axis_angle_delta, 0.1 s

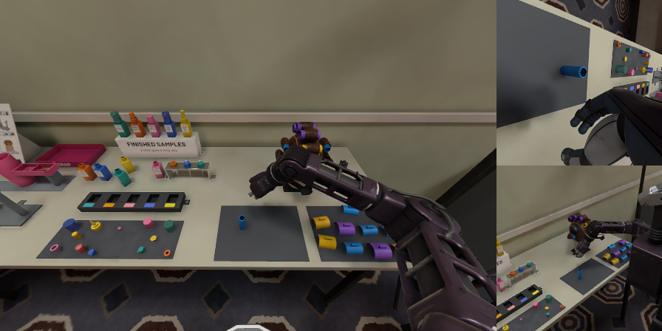R 523 -54 881, 65 -7 -76, -37 84 -40, 26, tips 12 20 104, 20 59 106, 5 59 105, -8 34 55, -18 33 50. Base. Head 0 42. Camera 135 -3 1337, 74 -1 -67, -1 -100 0

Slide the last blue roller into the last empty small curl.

position: -1.6 1.5 -0.4; rotation: 0.31 0.89 -0.34 10.2; gripper: 2.6; thumb: 0.0 0.1 0.0; index: 0.0 0.0 0.0; middle: 0.0 0.0 0.0; little: 0.0 -0.1 -0.1
base: 0.0 0.0 0.0
